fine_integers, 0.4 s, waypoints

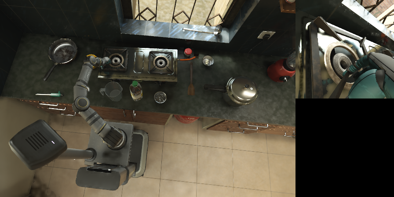R 605 162 125, -3 2 -100, 74 -67 -4, 43, tips 13 -1 105, 13 72 106, 5 37 52. Base. Camera -32 -217 1402, 30 3 -95, 11 -99 1
60452,16236,12536,-28406,-12674,317,4348,1269,-141,10489,1311,7185,10583,512,3748,5244,0,0,0

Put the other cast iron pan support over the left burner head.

60480,16255,11772,-28487,-12712,233,2868,1670,3859,9989,1545,4001,10021,510,3751,5235,3,26,-1
